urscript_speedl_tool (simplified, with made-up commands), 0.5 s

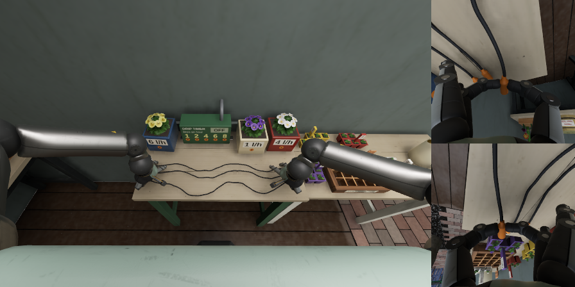R 330 723 308, 21 95 21, -46 -9 88, 7, tips 0 -15 128, 23 92 137, 0 10 130, -23 78 145. L -311 724 321, -25 95 18, -52 3 -85, 7, tips 0 15 128, 23 -88 140, 0 -10 130, -23 -83 143. Base. Head 0 54. Camera 1608, 0 81 58, 100 0 0

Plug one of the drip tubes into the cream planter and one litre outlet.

right: speedl(in_tool([0.047, 0.107, -0.080, -0.44, 0.21, -0.84]), a=5)
right: rq_move(255)
right: set_thumb([0.000, 0.008, -0.009])
right: set_index([0.000, -0.020, 0.011])
right: set_middle([0.000, -0.008, -0.014])
right: set_ring([0.000, 0.002, -0.001])
left: speedl(in_tool([0.023, -0.147, -0.077, 0.17, 0.06, 0.95]), a=5)
left: rq_move(255)
left: set_thumb([0.000, 0.009, 0.009])
left: set_index([0.000, -0.004, -0.002])
left: set_middle([0.000, -0.015, 0.016])
left: set_ring([0.000, 0.001, 0.000])
set_base([0.000, 0.000, 0.000])
set_head([0.00, 0.00])
